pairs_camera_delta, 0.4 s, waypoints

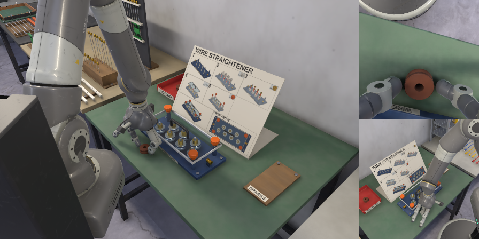R -130 97 1046, 4 80 60, -78 -35 52, 44, tips 0 -35 175, 30 125 157, 0 33 178, -30 125 157. Base. Camera 725, -4 -80 -60

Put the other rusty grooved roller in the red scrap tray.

position x=+0 y=+1 z=+1 rotation rx=+0.0 ry=+0.4 rz=+0.3 grip=-4 thumb thumb_x=+0 thumb_y=+3 thumb_z=+0 index index_x=+0 index_y=-1 index_z=+0 middle middle_x=+0 middle_y=-4 middle_z=+0 ring ring_x=+0 ring_y=+0 ring_z=+0 | base forward=+0 left=+0 turn_left=+0.0
